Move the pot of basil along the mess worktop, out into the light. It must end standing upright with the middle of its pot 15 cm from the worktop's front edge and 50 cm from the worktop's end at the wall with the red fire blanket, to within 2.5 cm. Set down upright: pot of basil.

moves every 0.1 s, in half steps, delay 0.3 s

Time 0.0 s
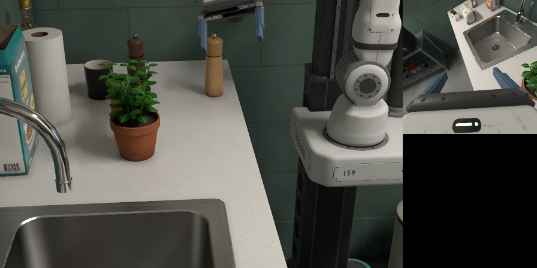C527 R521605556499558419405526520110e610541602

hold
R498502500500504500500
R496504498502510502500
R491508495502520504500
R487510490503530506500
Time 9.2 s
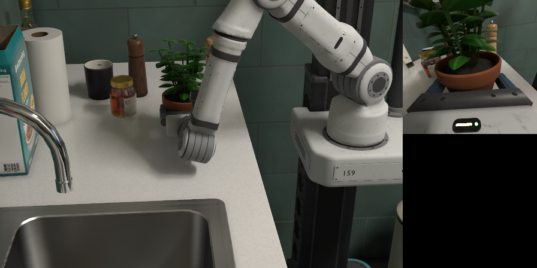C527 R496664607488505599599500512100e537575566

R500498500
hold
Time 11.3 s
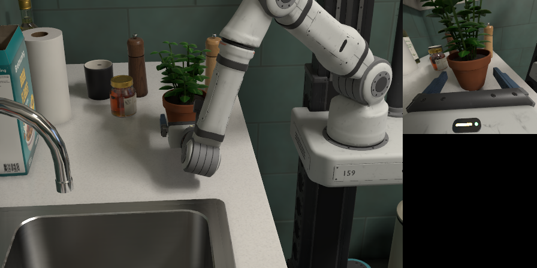C527 R498661588487505599599500513110e543576556

R502482486
hold
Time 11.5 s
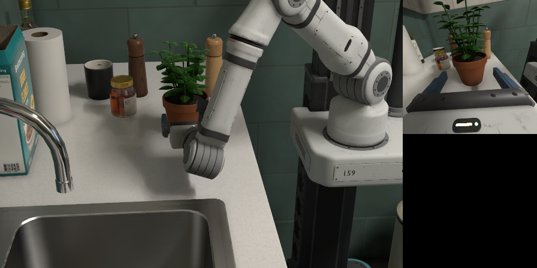C527 R499656580487506599599500513110e546575554

hold
hold
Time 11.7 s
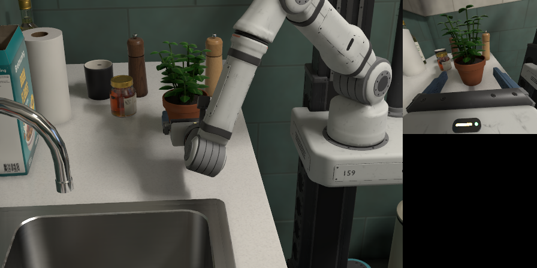C527 R499654579487506599599500513110e548574554

hold
hold
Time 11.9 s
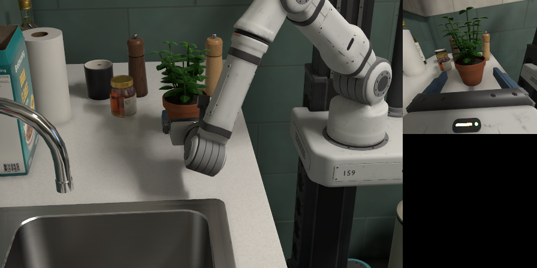C527 R499654579487505599599500513110e548574554

hold
hold
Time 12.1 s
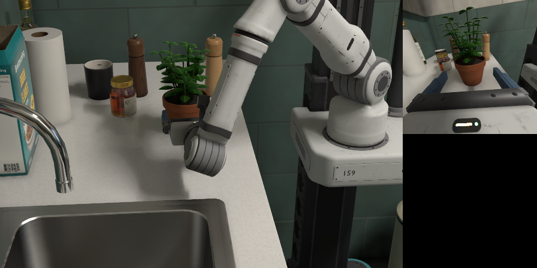C527 R499654579488505599599500513110e548574554

hold
hold
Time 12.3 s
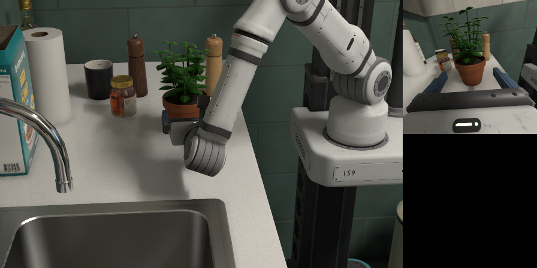C527 R499654579488505599599500513110e548574554

hold
hold
